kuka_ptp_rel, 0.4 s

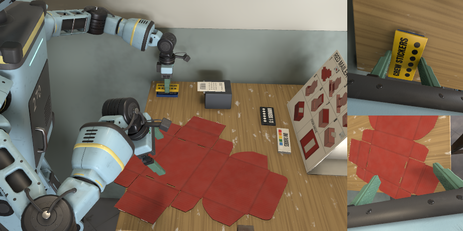R joints 63 52 -57 128 59 -83 71, 428 -182 206, 43 24 -87, -2 -96 -28, 110. L joints 73 56 -83 71 81 -75 8, 488 461 39, -1 1 -100, -13 -99 0, 54. Torso joints 518. Base. Camera 412 -1010 917, 6 82 -58, 100 -8 -1

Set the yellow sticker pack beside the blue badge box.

R: PTP_REL {A1 -0.08, A2 -0.08, A3 -0.09, A4 -0.14, A5 -0.04, A6 0.04, A7 -0.04}
L: PTP_REL {A1 -0.63, A2 -0.98, A3 -1.26, A4 -1.88, A5 0.52, A6 1.89, A7 -0.85}
L: GRIP(48.6)
